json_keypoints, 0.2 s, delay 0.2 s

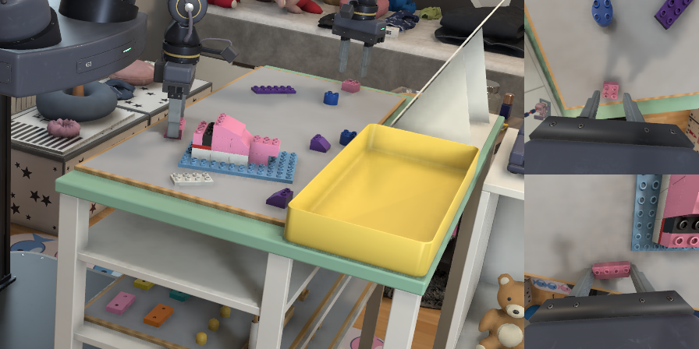R 363 -90 26, 0 0 -100, 34 -94 0, 66. L 544 442 58, 0 0 -100, -97 22 0, 42. Base. Camera 1007 -1461 545, -30 88 -37, 92 36 12
{"right": {"points": [362.9, -89.1, 146.1, 348.5, -49.3, 26.0, 377.6, -129.8, 26.2]}, "left": {"points": [543.4, 441.8, 177.7, 513.6, 448.6, 57.6, 573.9, 434.8, 57.8]}, "base": [0.0, 0.0, 0.000]}

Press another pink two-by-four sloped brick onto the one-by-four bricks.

{"right": {"points": [363.4, -89.3, 150.1, 351.0, -55.1, 30.1, 375.9, -123.7, 30.2]}, "left": {"points": [543.5, 441.7, 177.7, 513.7, 448.6, 57.6, 574.0, 434.8, 57.8]}}
